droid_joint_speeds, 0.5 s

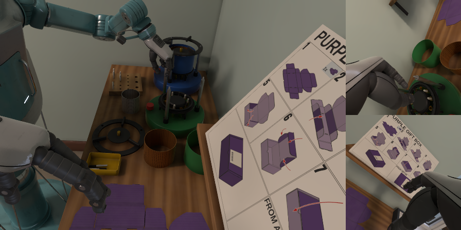R joints 105 77 -64 106 -105 74 -151, 523 -408 445, 29 0 -96, 96 0 29, 96, tips 15 -12 123, 21 106 124, 4 106 125. L joints 70 38 -44 105 45 -95 23, 567 222 268, 5 20 -98, -95 30 1, 7, tips 15 -31 125, 15 -63 126, 6 -43 74. Torso joints 305. Base. Camera 654 -555 710, -3 78 -63, 99 12 10

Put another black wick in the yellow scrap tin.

[0.00, 0.00, 0.00, 0.00, 0.00, 0.00, 0.00, 0.00, 0.000, 0.000, 0.000, 0.000, 0.000, 0.000, 0.000, 0.000, 0.000, 0.14, 0.00, -0.05, -0.60, -0.29, 0.11, -0.06, 0.92, 0.000, 0.000, 0.000, 0.000, 0.000, 0.000, 0.000, 0.000, 0.000, 0.000, 0.000, 0.000, 0.000]
